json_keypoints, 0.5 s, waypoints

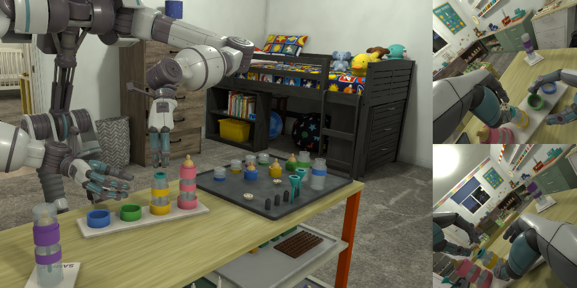R 557 -131 99, 64 73 -25, 75 -66 0, 73, tips 21 11 154, 30 104 155, 6 105 154. L 618 -59 169, -1 0 -100, -82 57 1, 21, tips 22 -36 153, 30 -77 154, 6 -78 154. Base. Camera 1442 -705 509, -66 70 -27, 72 69 4
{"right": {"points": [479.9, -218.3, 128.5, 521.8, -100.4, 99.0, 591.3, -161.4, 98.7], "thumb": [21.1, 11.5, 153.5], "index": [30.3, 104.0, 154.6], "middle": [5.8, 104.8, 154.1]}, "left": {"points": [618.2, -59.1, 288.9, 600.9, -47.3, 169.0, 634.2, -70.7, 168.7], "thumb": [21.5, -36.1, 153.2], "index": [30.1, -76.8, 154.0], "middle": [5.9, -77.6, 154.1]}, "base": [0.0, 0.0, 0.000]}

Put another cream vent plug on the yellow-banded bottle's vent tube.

{"right": {"points": [479.8, -218.4, 128.4, 521.6, -100.3, 98.9, 591.5, -161.7, 98.6], "thumb": [21.2, 11.4, 153.5], "index": [30.2, 104.2, 154.6], "middle": [5.9, 104.6, 154.1]}, "left": {"points": [619.8, -58.8, 268.8, 608.6, -51.4, 148.9, 629.6, -66.1, 148.7], "thumb": [22.5, -52.7, 149.1], "index": [29.6, -68.0, 151.1], "middle": [6.3, -70.7, 151.3]}, "base": [0.0, -0.1, 0.000]}
